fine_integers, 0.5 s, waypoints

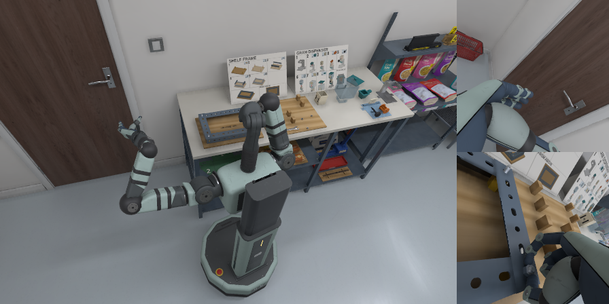R 422 -296 883, -1 0 -100, 48 -88 -1, 0, tips 7 30 90, 23 46 91, 6 37 60, -8 34 53. L 463 396 1181, 93 -38 -5, -34 -88 34, 81, tips 13 10 103, 18 -89 104, 3 -89 105, -11 -90 102. Base. Camera -537 438 2081, 55 -31 -77, -45 -89 4
42174,-29642,88264,-30385,-7765,118,0,652,2962,8987,2283,4606,9146,556,3676,6008,-842,3440,5348,46304,39627,118130,19722,-434,17594,8060,1262,1028,10332,1774,-8900,10427,335,-8950,10526,-1056,-9013,10209,0,0,0

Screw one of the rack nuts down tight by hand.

42201,-29660,88376,-30380,-7767,106,11,1457,3353,8740,1786,4091,8865,554,3675,6017,-839,3438,5269,46279,39582,118162,19676,-542,17509,8060,1262,1028,10332,1774,-8898,10427,335,-8947,10526,-1056,-9014,10208,-5,-27,-5
